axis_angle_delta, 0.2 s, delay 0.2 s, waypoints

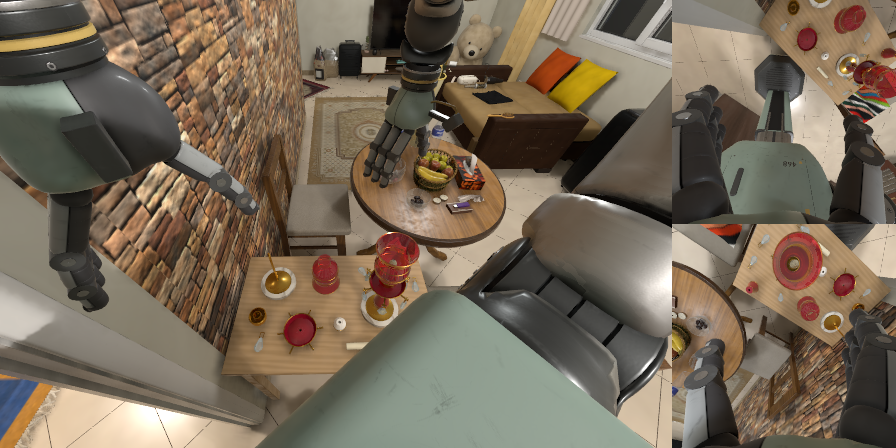R 377 -441 562, 0 0 -100, 0 100 0, 126, tips 0 -75 145, 23 74 147, 0 74 147, -23 74 147. L 336 -30 671, 0 0 -100, 0 -100 0, 126, tips 0 76 145, 23 -74 147, 0 -74 147, -23 -74 147. Base. Camera 115 -55 859, 52 -42 -74, -63 -78 0

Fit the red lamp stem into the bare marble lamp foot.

right position: 0.0 0.1 0.0; rotation: -0.71 -0.70 0.08 0.2
left position: 0.0 0.0 0.0; rotation: -0.84 -0.54 0.02 0.1
base: 0.6 -5.3 3.8
